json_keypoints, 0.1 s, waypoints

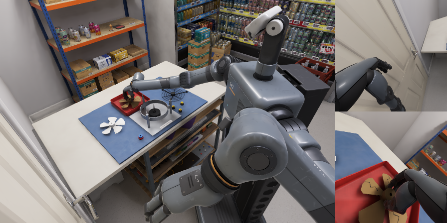R 636 -633 55, 1 0 -100, 78 -63 0, 32, tips 17 23 123, 26 72 125, 6 71 125, -14 42 56. L 430 416 525, 0 0 -100, -100 0 0, 96, tips 17 13 122, 29 -106 123, 6 -107 125, -18 -107 121. Base. Camera 459 601 946, -6 -76 -65, -99 12 -5
{"right": {"points": [634.8, -633.3, 175.2, 615.4, -616.5, 55.1, 655.8, -649.1, 55.3], "thumb": [16.6, 23.2, 123.4], "index": [25.8, 71.8, 124.6], "middle": [5.6, 71.5, 124.9], "ring": [-13.5, 42.5, 56.1]}, "left": {"points": [429.7, 415.8, 645.1, 371.7, 415.8, 525.2, 487.7, 415.8, 525.1], "thumb": [16.9, 12.7, 121.9], "index": [29.1, -106.0, 123.5], "middle": [5.6, -106.9, 124.6], "ring": [-18.0, -107.0, 121.0]}, "base": [0.0, 0.0, 0.000]}

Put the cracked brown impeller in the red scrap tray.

{"right": {"points": [634.1, -632.8, 174.0, 619.7, -620.6, 54.0, 649.1, -643.6, 54.0], "thumb": [17.3, 35.6, 121.0], "index": [25.8, 66.6, 123.7], "middle": [5.6, 65.8, 123.0], "ring": [-13.3, 42.1, 56.9]}, "left": {"points": [429.5, 415.8, 644.9, 371.5, 415.8, 524.9, 487.5, 415.8, 524.9]}, "base": [0.0, -0.1, -0.001]}
